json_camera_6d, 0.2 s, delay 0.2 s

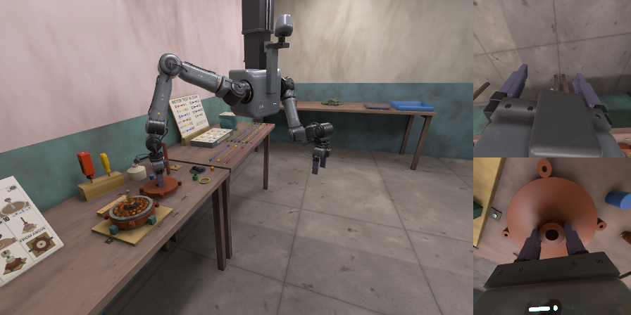R -383 125 1103, 3 93 38, -43 -33 84, 47. L 437 58 1163, 3 93 38, -65 31 -70, 94. Base. Camera 1374, -3 -92 -38
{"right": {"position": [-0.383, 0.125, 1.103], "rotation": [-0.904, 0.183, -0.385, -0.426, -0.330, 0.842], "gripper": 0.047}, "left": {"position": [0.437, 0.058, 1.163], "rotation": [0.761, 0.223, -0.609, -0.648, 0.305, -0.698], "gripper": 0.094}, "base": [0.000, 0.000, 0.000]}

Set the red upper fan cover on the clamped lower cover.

{"right": {"position": [-0.387, 0.042, 1.062], "rotation": [-0.901, 0.186, -0.393, -0.434, -0.329, 0.839], "gripper": 0.037}, "left": {"position": [0.437, 0.059, 1.162], "rotation": [0.761, 0.223, -0.609, -0.648, 0.305, -0.698], "gripper": 0.094}, "base": [0.000, 0.000, 0.000]}
